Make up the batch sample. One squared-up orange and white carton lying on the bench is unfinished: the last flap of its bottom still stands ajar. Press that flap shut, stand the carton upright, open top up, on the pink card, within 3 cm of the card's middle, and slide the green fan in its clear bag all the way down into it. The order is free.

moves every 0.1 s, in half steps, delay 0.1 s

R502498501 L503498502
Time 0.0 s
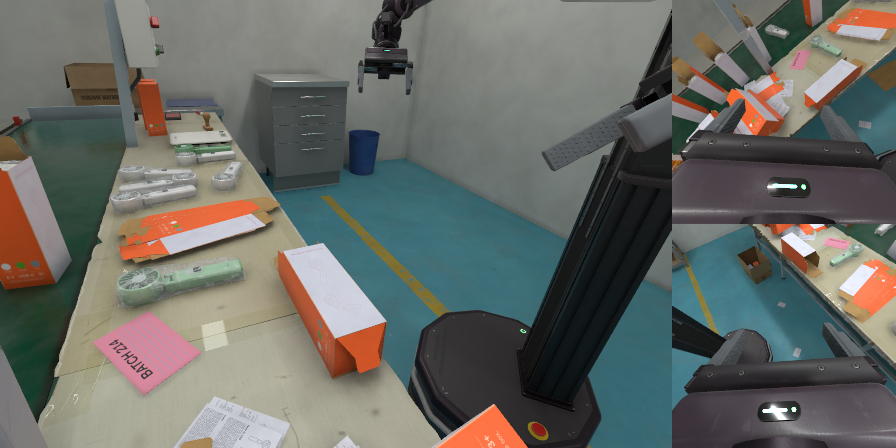C528 R533528481494561421400501509110e605447554 L546518311418556498525539589110e585409317

R503504502 L503504502
R504518501e498520499 L503518500e500520500
R503536500e498538499 L503534500e500536500
R502544501e497546498 L502542501e500544500
R502542501e497542498 L502542501e500544500
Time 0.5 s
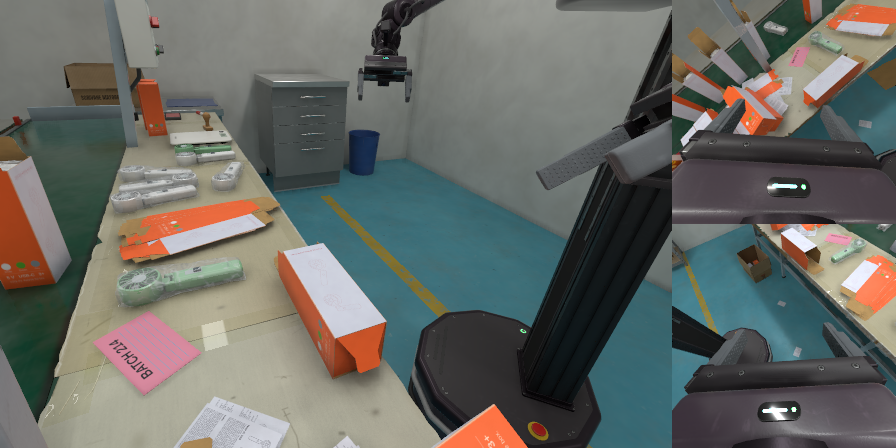C528 R533536481494561421400501509110e605454553 L546525311418557498525539589110e584416317

R503536502e500540500 L503536502e502538501
R504522501e500528500 L504522501e503522502
hold
hold
R502498501
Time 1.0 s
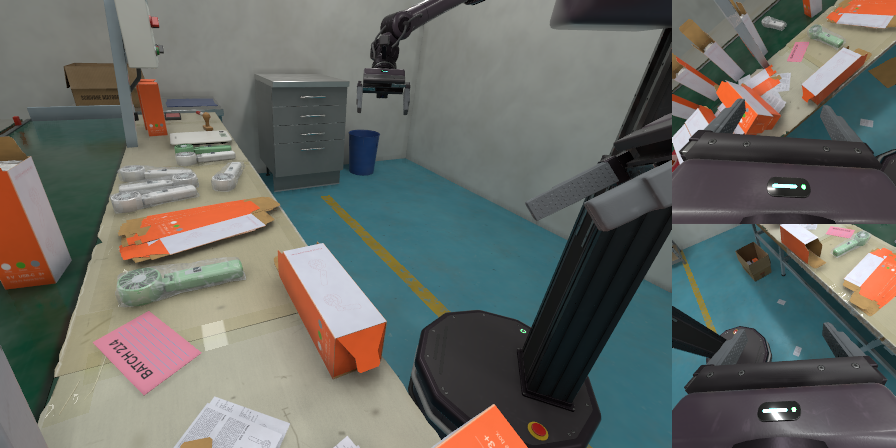C528 R534541481494561421400501509110e605460554 L546530311418557498525539589110e585421317

hold
L502498501
L496498502503498500484
L486500502505492496500
L473502503510486493500
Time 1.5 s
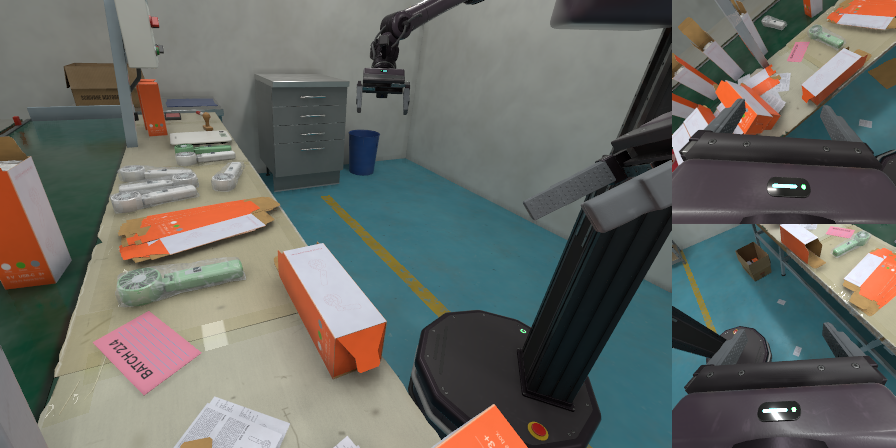C528 R533541481494561421400501509110e605460554 L544531311418558497523537590110e585420317

L462504504517482490500
L455506504520478487500
L451506506521476486500
L450506510520478487500
L447512521517480488500
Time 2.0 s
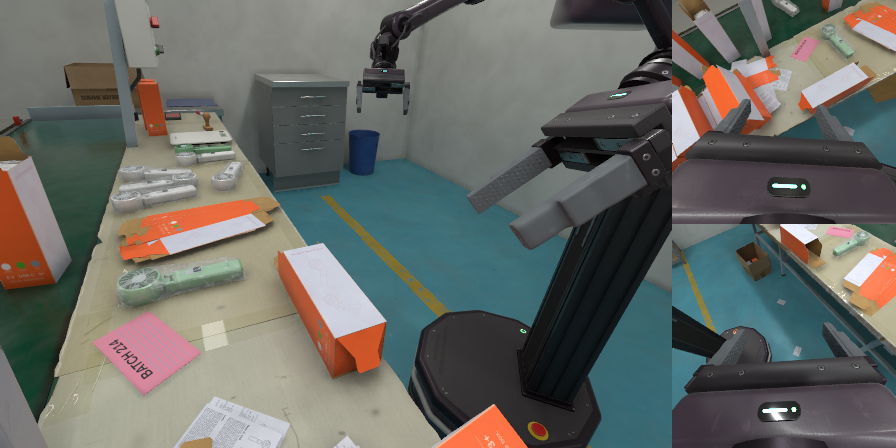C528 R533541481494561421400501509110e605460554 L531533313426567493507518598094e587412321

L444518528516482489500
L442520534513484490500
L442522541513484490500
L440524547512486491500
L440528550509488492500
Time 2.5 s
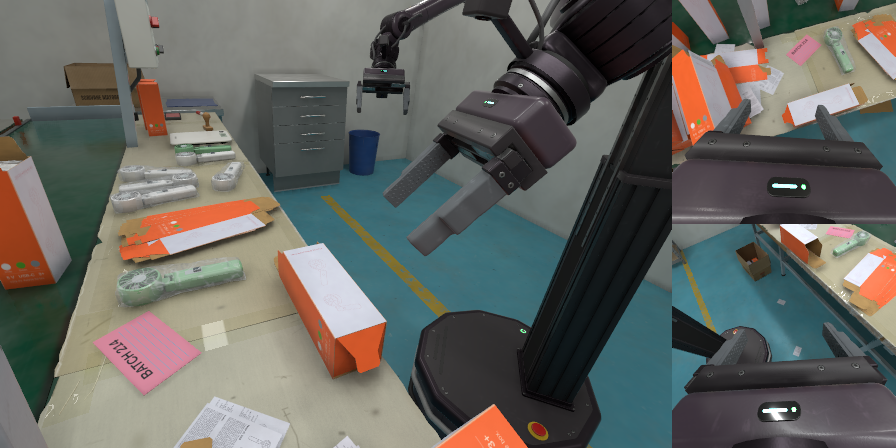C528 R533541481494561421400501509110e605460554 L516539321434575491494506600094e586414320

L438530553509488492500
L437530558509490492500
L439530559509490492500
L437532561508490493500
L435534564508492493500
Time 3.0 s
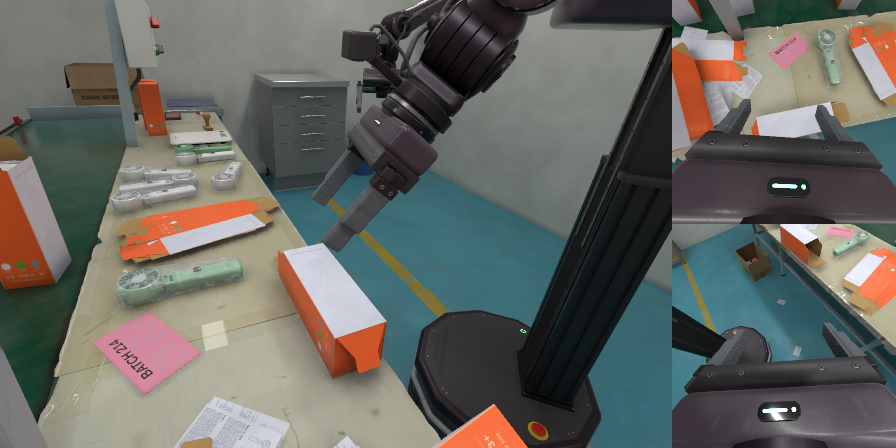C528 R533541481494561421400501509110e605460554 L498548337441580491483498599094e580429316

L434534565508492493500
L437534565508492493500
L437534565508492493500
L435534567506490495500
L435534567506490495500
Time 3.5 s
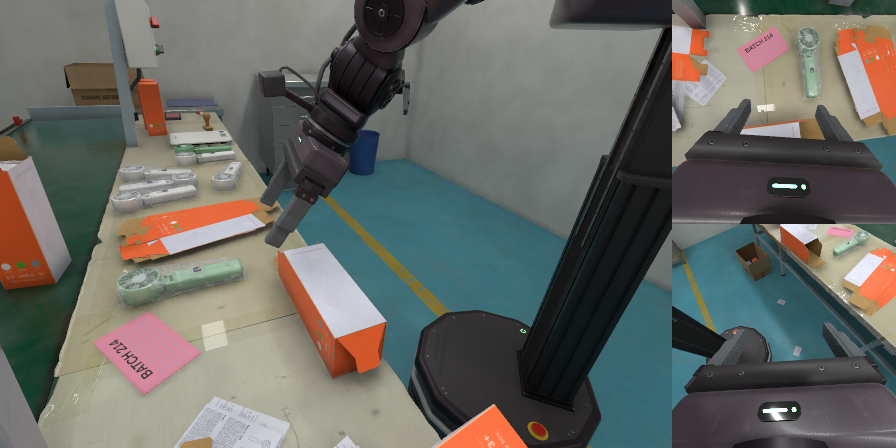C528 R533541481494561421400501509110e605460554 L479558354447585493475492597094e570456319

L435534567508492493500
L441528559506494495500e447564565
L455522547504494495500
L473512530502496497500
L492504514
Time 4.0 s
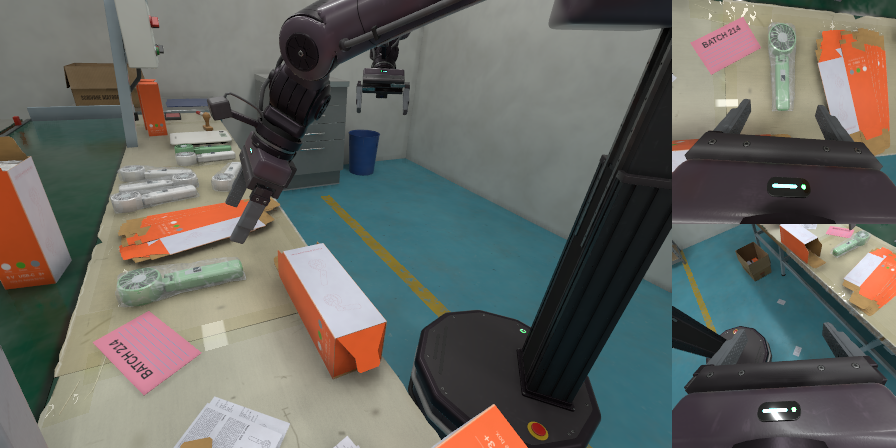C528 R533541481494561421400501509110e605460554 L462567371453588494468489594094e556477336

hold
hold
hold
hold
hold
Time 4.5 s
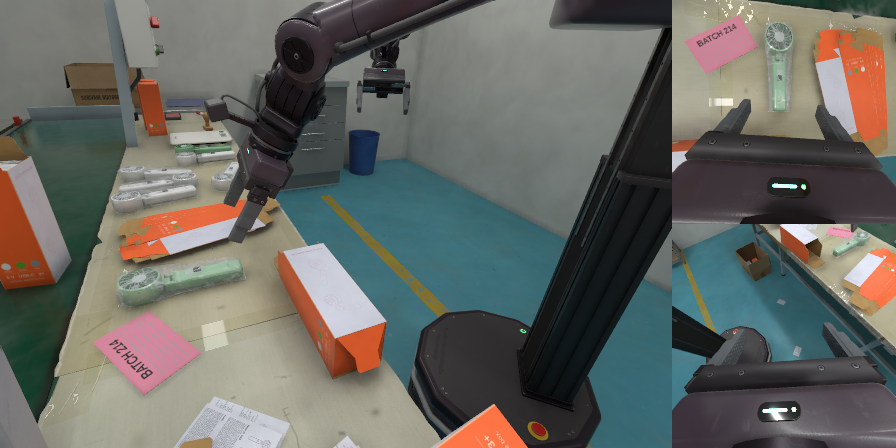C528 R533541481494561421400501509110e605460554 L462567371453588494468489594094e556477336

L503496500
L504494501
L504496501
hold
hold
L497514500
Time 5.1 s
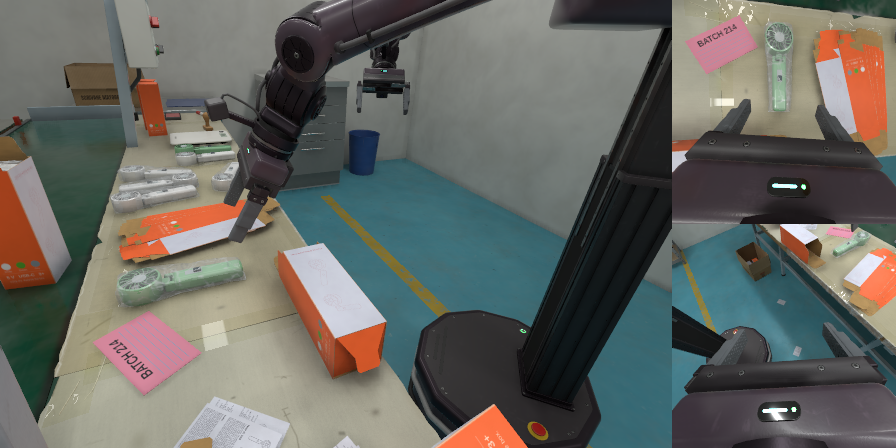C528 R533541481494561421400501509110e605460554 L463567371453588494468489594094e556477336

L493534500
L488554499
L486564499
L490558500
L496546499500502503500
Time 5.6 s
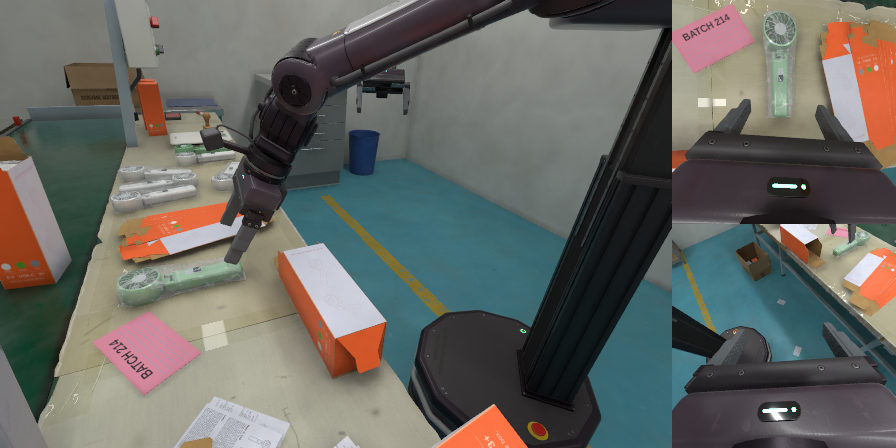C528 R533541481494561421400501509110e605460554 L459578370453588494468489594094e554482342

L500538500
L504532501
L504524501
L503516500
L502506501
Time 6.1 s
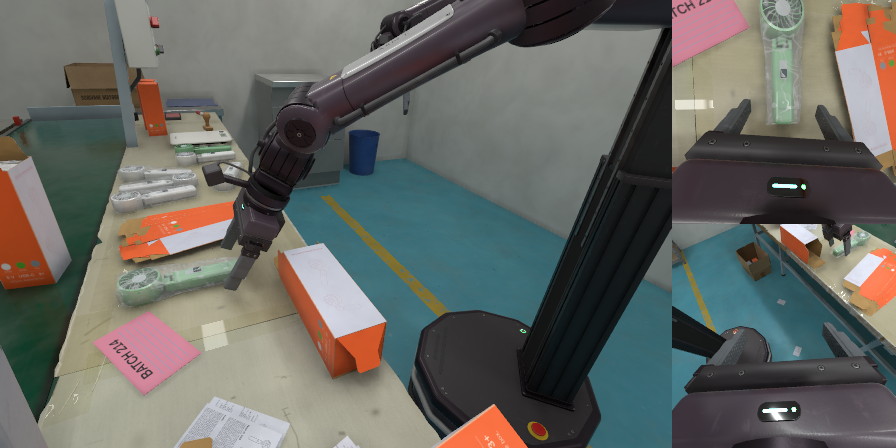C528 R533541481494561421400501509110e605460554 L459589370452588495469488594094e553487348

hold
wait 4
L504498501
hold
L504496501
hold
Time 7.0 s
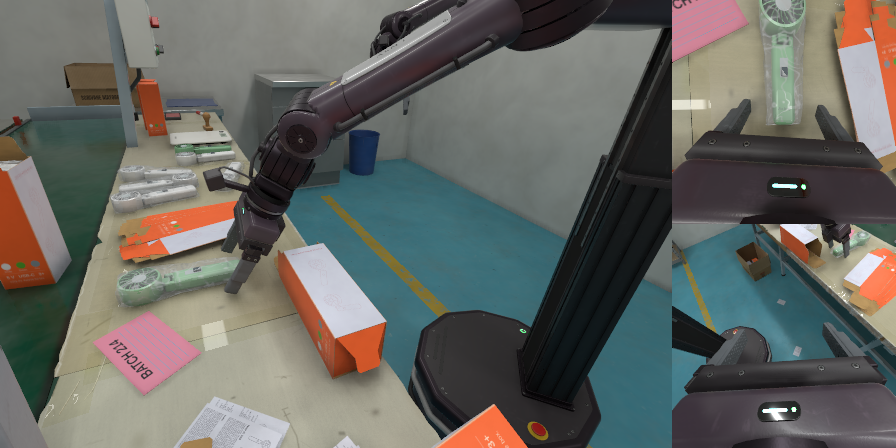C528 R533541481494561421400501509110e605460554 L459590370452588495469488594094e553488349

hold
L503498500500500500460
L503498500500500500460
L502496501500500500460
hold
L503496502500500500460
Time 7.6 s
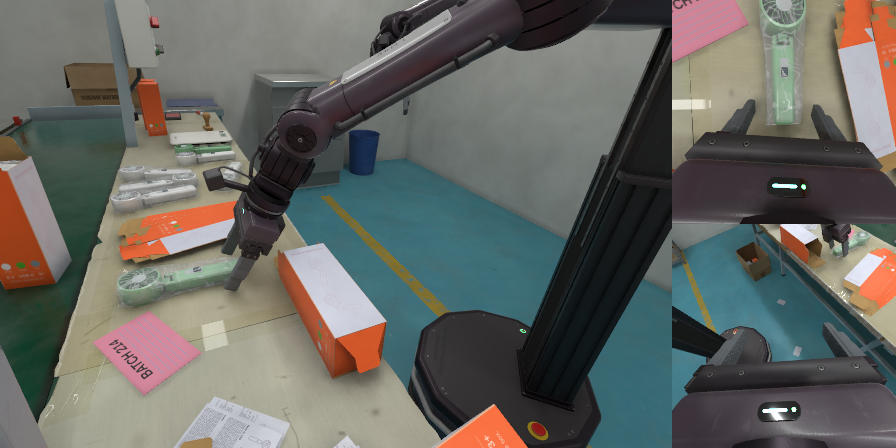C528 R533541481494561421400501509110e605460554 L459590370452588495469488594067e552488349

L504498501500500500460
L503498500500500500490
L503498500500500500490
L503498500500500500490
L502498501500500500490
L502494501
L503476502500498500500
L504456508500496500500
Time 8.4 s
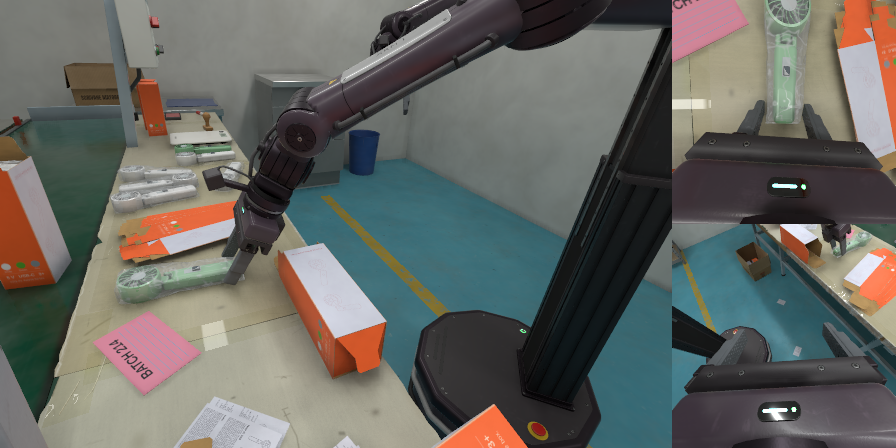C528 R533541481494561421400501509110e605460554 L459590370452588495469488594055e552488349

L511456528502486501500
L521466553504474501500
L524476568506466499500
L526484572504464498500
L527488575504464498500
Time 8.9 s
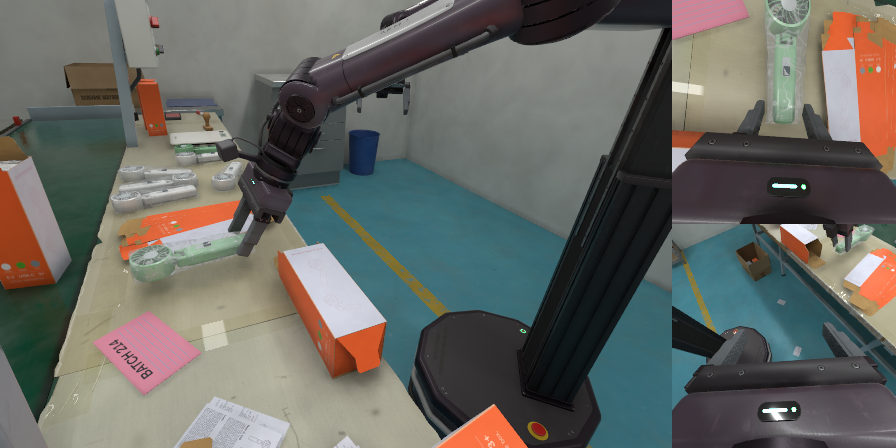C528 R534541481494561421400501509110e605460554 L462581380454588489452486586055e553487348

L527488575506464499500
L527486575506464499500
L528486573506464499500
L528488573506464499500
L526488572506462499500
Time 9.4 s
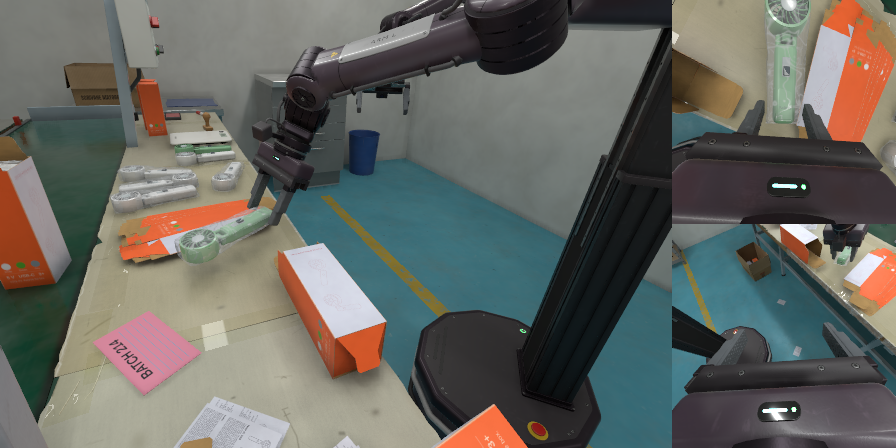C528 R533541481494561421400501509110e605460554 L469578400462590479425483563055e552495361

L524488568507462498500
L520488557505464496500
L513490542504464498500
L507490528506464499500
L500490513506464499500
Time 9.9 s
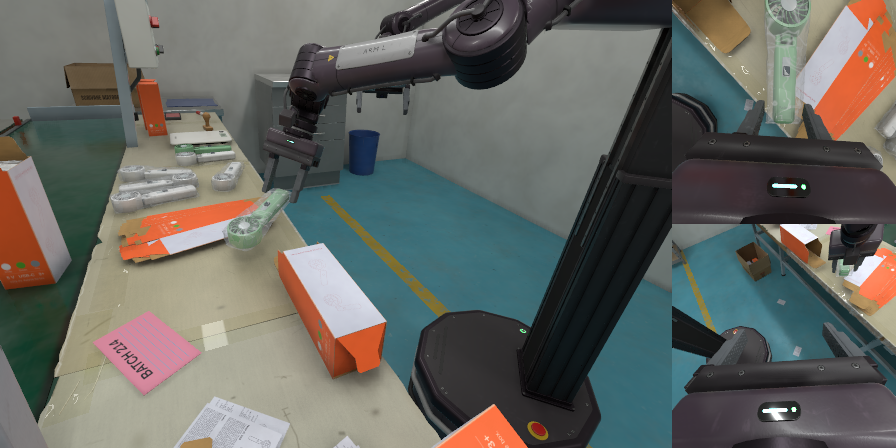C528 R533541482494561421400501509110e605460554 L474576417473592472407482532055e552500378

L495490506506464499500
L492492501506464499500
L492492497504464498500
L490490493504464498500
L490492493506464499500
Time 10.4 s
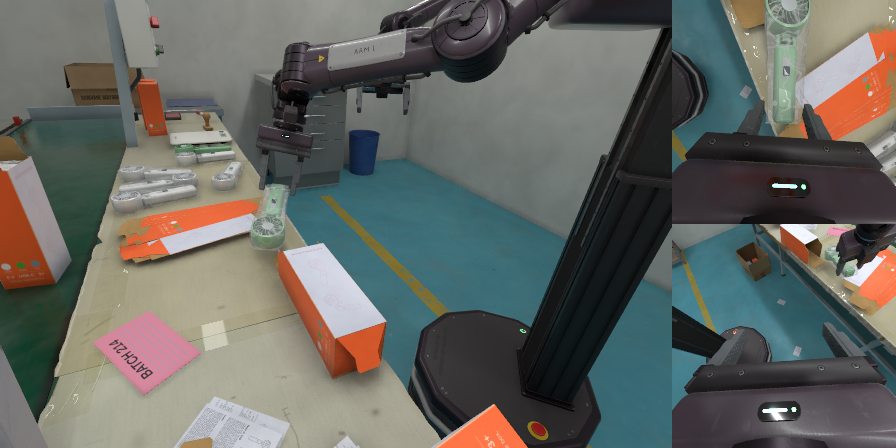C528 R533541482494561421400501509110e605460554 L472574419487594470402484493055e549498389

L490492493506462499500
L492490491506464499500
L493490492503472500500
L496494495503480500500
hold
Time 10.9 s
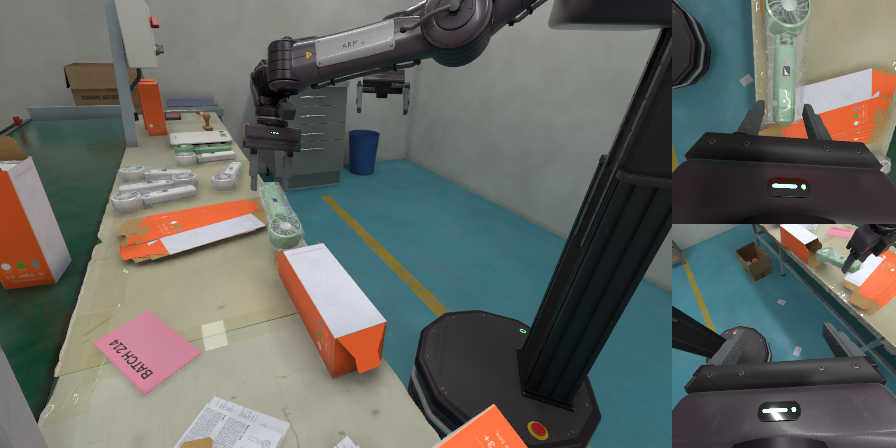C528 R533541482494561421400501509110e605460554 L469573417496596472408486463055e546494393

L503496500500498500500
L504496498
hold
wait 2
L505496496
hold
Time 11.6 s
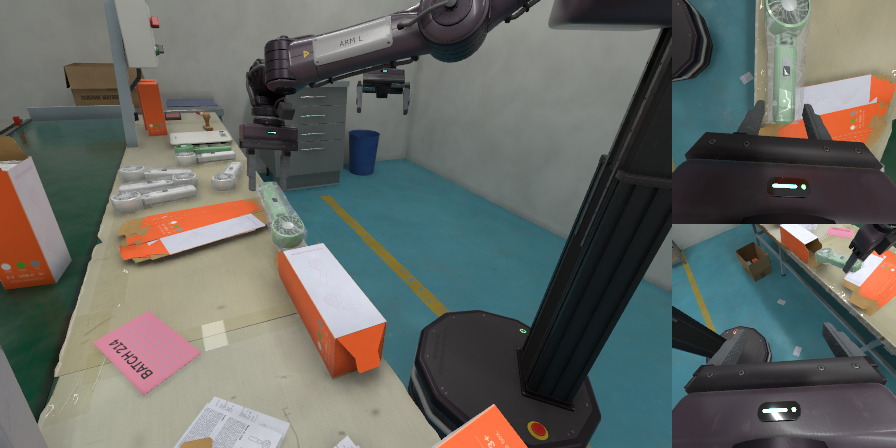C528 R533541482494561421400501509110e605460554 L468573417498596472410486459055e545493394

L507496498
hold
hold
hold
L507502490498500499500
L512510481496500499500
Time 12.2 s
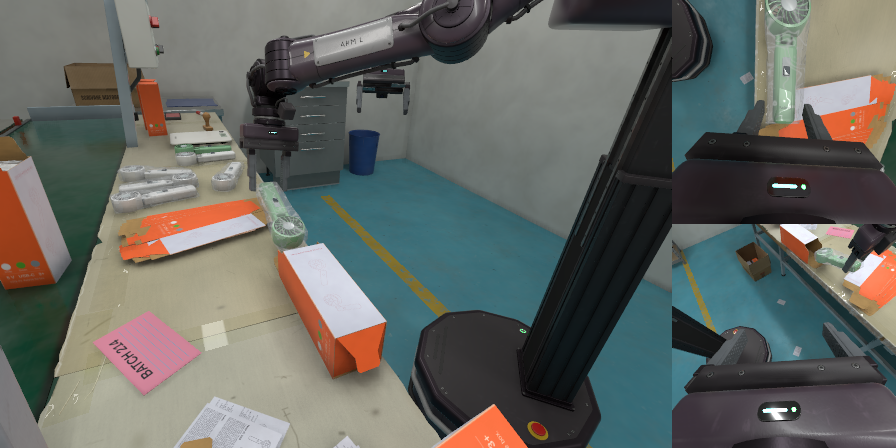C528 R533541482494561421400501509110e605460554 L469573417498596472410486459055e546494393

L518518469492500497500
L523520460489500494500
L526520452489500494500
L529516451489500494500
L529514451489500494500
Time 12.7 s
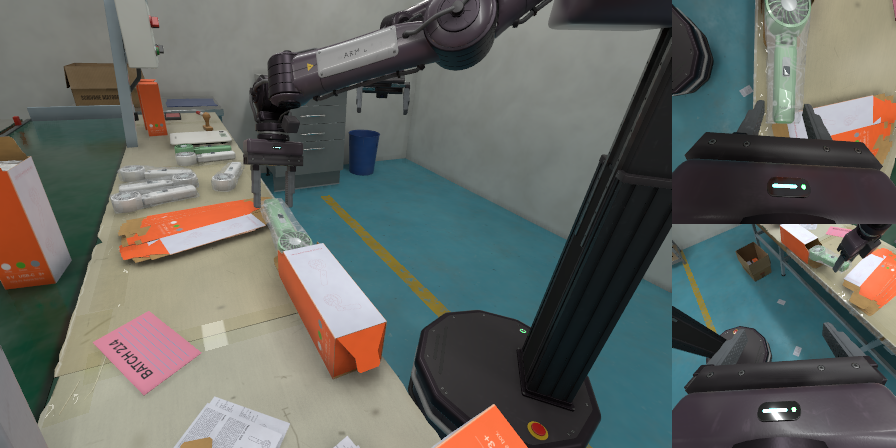C528 R533541482494561421400501509110e605460554 L473579407501594465409487460055e547496390

L528514449489500494500
L529514447490500493500
L529514447489500494500
L529514447489500494500
L529514447489500494500
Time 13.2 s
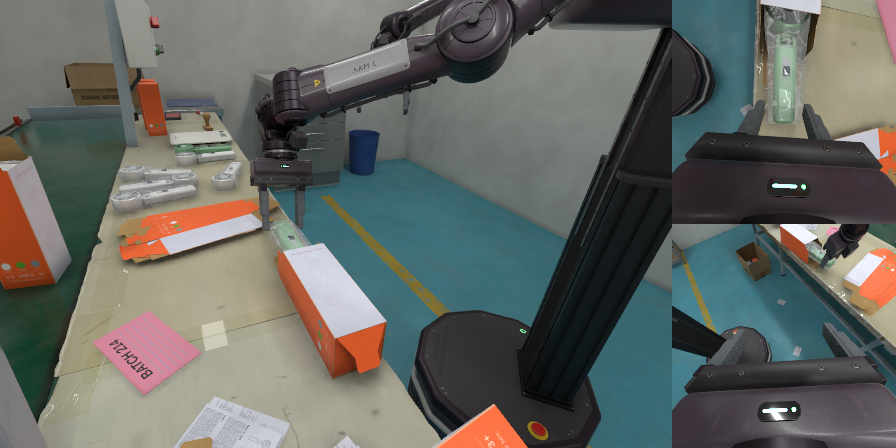C528 R533541481494561421400501509110e605460554 L480583392506590456408488462055e550499384

L528514449491498496500
L526512455492500497500
L523510462495500496500
L517508473497500498500
L512506481
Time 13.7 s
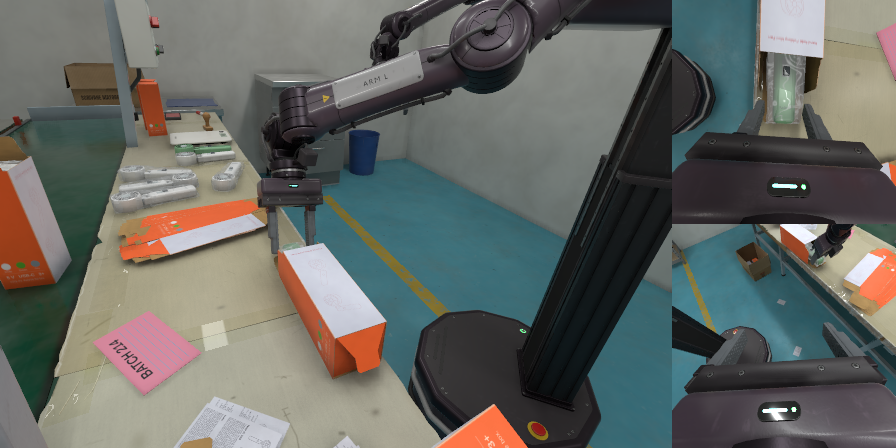C528 R533541481494561421400501509110e605460554 L486588380510586450408489462055e553502378

L507502490
L505498496
hold
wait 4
L503498502
hold
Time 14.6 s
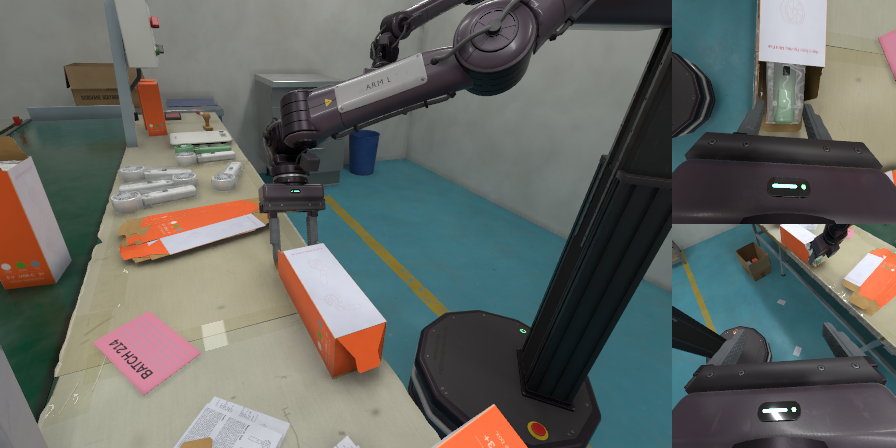C528 R533541481494561421400501509110e605460554 L487589378510586450408488462055e554502376

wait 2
L503496500500500500540
L503496500500500500540
L503496500500500500540
L504496501500500500540
L504496501500500500540
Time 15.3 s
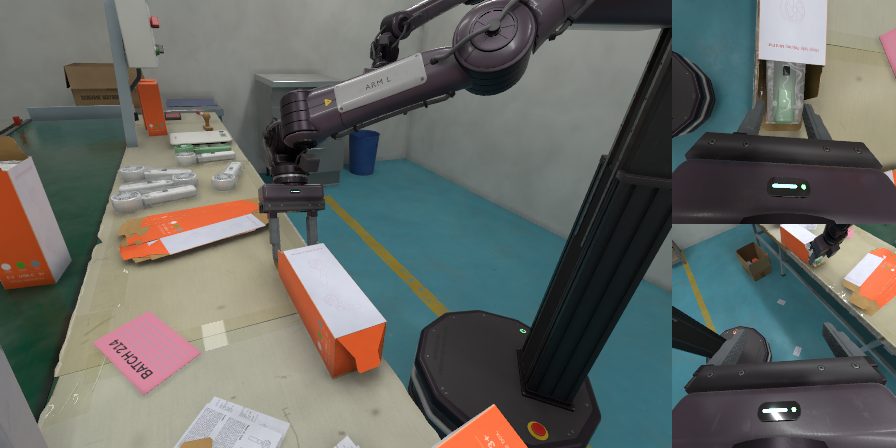C528 R533541481494561421400501509110e605460554 L487589378510586450408489462060e554502376

L504498501500500500539
L503498500
hold
hold
hold
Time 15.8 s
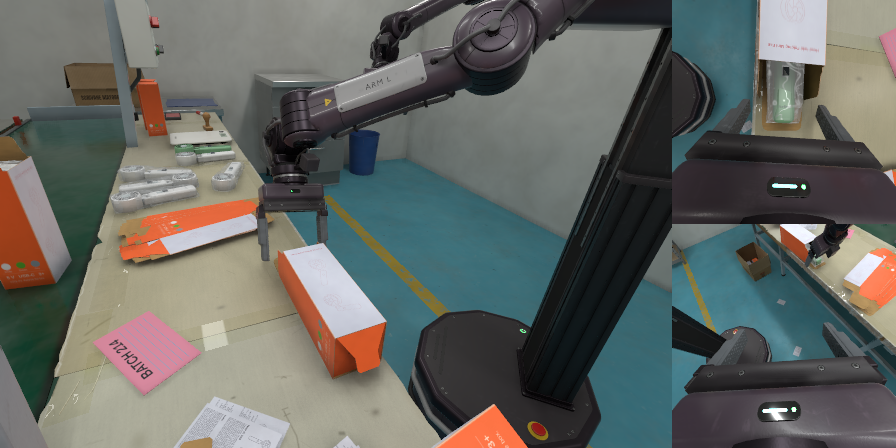C528 R533541481494561421400501509110e605460554 L487589378510586450408489462103e554502376

hold
hold
L506488495
L511468486
L522464464506498499500
L535476433514496498500
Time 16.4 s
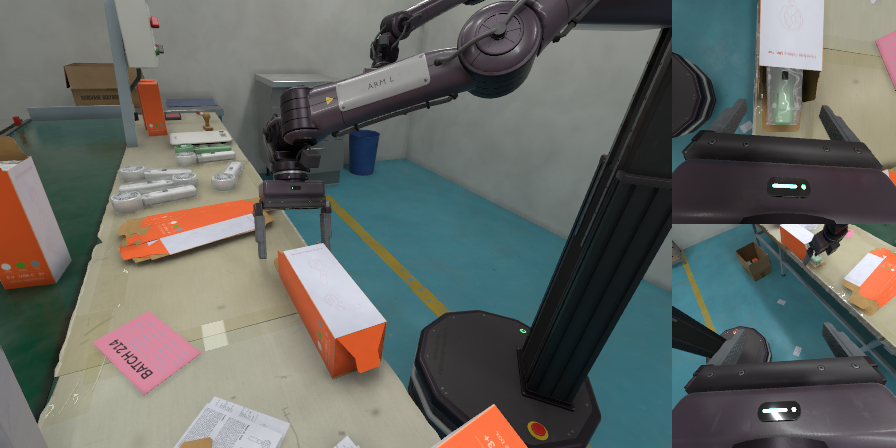C528 R533541482494561421400501509110e605460554 L488585376510587451408489462106e558505372

L543490412521494496500
L545500409524494495500
L540510423520496497500
L528520446511498498500
L517524468
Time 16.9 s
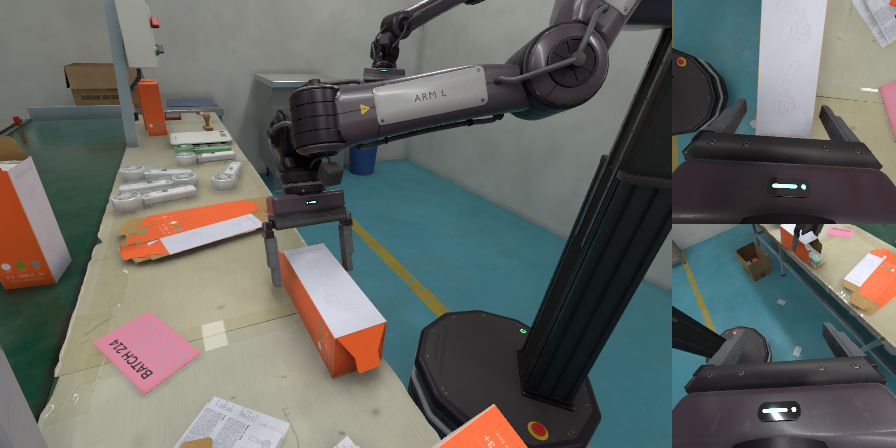C528 R534541481494561421400501509110e605460554 L497584356514593467410498457106e568509362

L512522484
L507512490
L505502496
hold
hold
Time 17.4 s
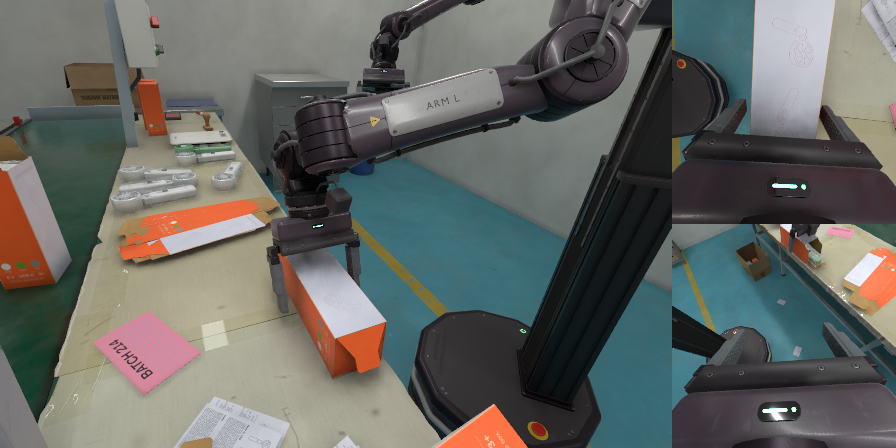C528 R533541481494561421400501509110e605460554 L499589351514594468410499457106e569508358

hold
hold
L502498501
L500498503
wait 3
L503498502500500500460
L503498502500500500460
L502498501500500500460
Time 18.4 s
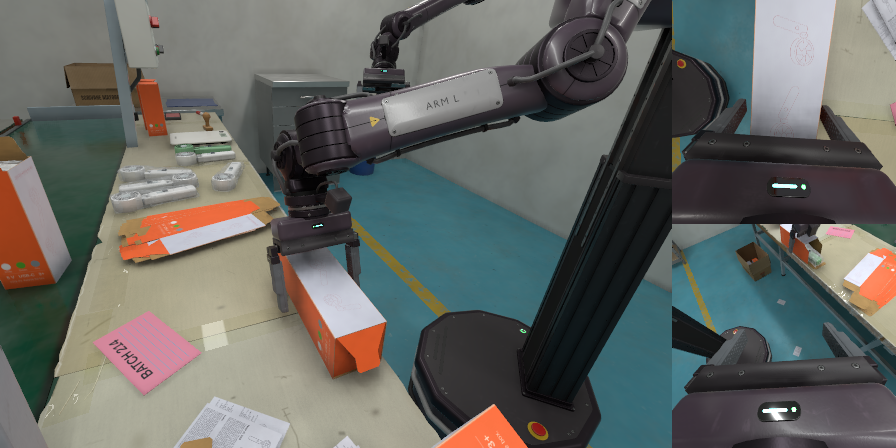C528 R533541481494561421400501509110e605460554 L499589351515594468410499457106e569508359

hold
L503496500500500500465
hold
hold
hold
